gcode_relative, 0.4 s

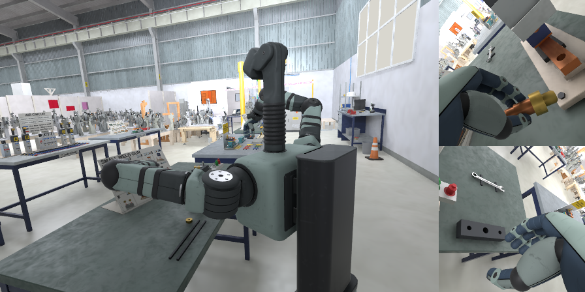R 508 -408 315, 1 -1 -100, 98 -20 1, 40, tips 12 13 104, 18 66 105, 4 66 105, -10 67 102. L 560 44 90, 5 -24 -97, -60 77 -22, 13, tips 12 -25 104, 21 -49 105, 5 -51 105, -8 -36 47. Base. Camera -340 565 518, 74 -65 -19, -67 -74 -6

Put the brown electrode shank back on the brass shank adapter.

T1 G91 G1 X-0.2 Y0.3 Z0.2 A0.0 B0.0 C0.0 S40.7
T2 G91 G1 X-38.7 Y9.9 Z9.4 A8.5 B-14.1 C-3.2 S0.0
